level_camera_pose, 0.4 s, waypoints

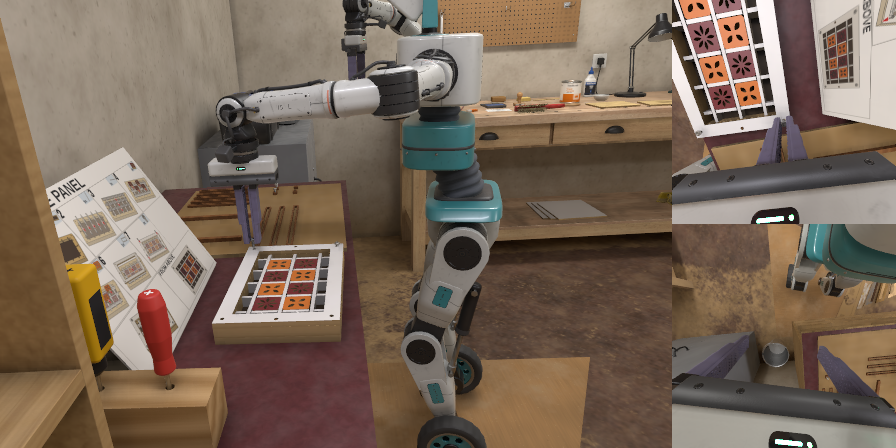R 62 169 1686, 0 100 0, -23 0 -97, 128. L -194 383 972, 1 100 0, -100 1 3, 10. Base. Camera 450, -2 35 94, 100 5 0
R516542671500600500477500403128 L452596493501600500400501503010 B500500500

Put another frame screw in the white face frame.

L452597494501600500400501503000
